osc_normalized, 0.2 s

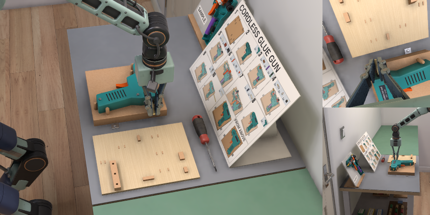R 552 -134 882, 0 0 -100, -100 2 0, 9. Base. Camera 338 -1027 1880, 17 66 -73, 97 -23 3

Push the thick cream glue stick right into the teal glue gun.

[0.001, 0.072, -0.001, 0.000, 0.000, 0.000, 1.00, 0.000, 0.000, 0.000]
